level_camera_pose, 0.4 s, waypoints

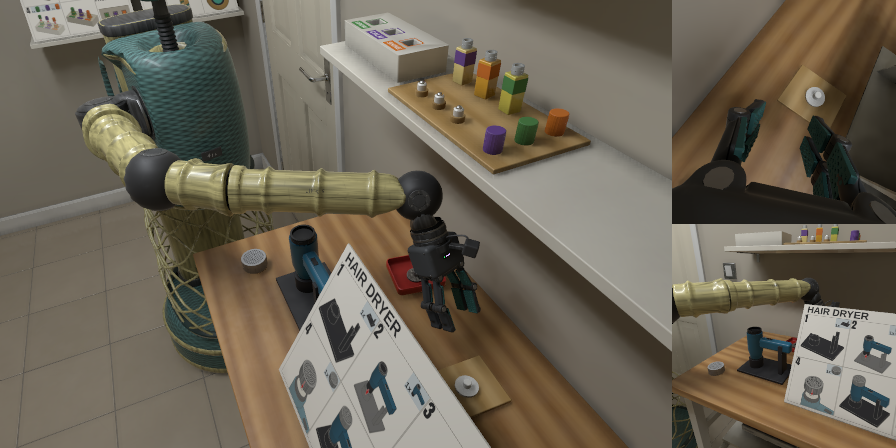R 191 694 574, 30 86 -41, -78 -3 -63, 58. Camera 1643, -2 64 77, 100 4 0
R548674393530586459422497437058

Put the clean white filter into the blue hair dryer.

R552674365516579441404499472058
